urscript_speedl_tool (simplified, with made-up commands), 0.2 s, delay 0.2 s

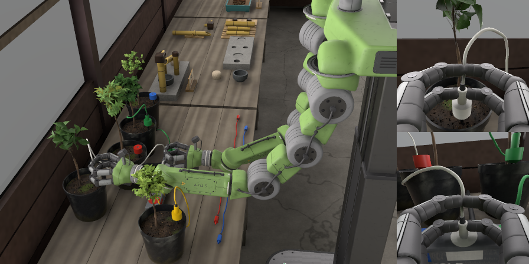R -175 1071 1436, -99 -3 16, 16 5 99, 0, tips 20 -6 131, 18 6 132, -18 11 128, -18 -11 128. L -386 953 1226, -96 0 29, 29 1 96, 0, tips 19 7 130, 18 -5 130, -18 -11 129, -18 11 129. Base. Camera 1969, -2 56 83, 100 4 0

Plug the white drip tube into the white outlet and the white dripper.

right: speedl(in_tool([-0.020, 0.005, -0.006, 0.00, 0.00, 0.00]), a=5)
right: rq_move(255)
right: set_thumb([0.000, 0.000, 0.000])
right: set_index([0.000, 0.000, 0.000])
right: set_middle([0.000, 0.000, 0.000])
right: set_ring([0.000, 0.000, 0.000])
left: speedl(in_tool([-0.015, 0.000, -0.001, 0.00, 0.00, 0.00]), a=5)
left: rq_move(255)
left: set_thumb([0.000, 0.000, 0.000])
left: set_index([0.000, 0.000, 0.000])
left: set_middle([0.000, 0.000, 0.000])
left: set_ring([0.000, 0.000, 0.000])
set_base([0.000, 0.000, 0.00])
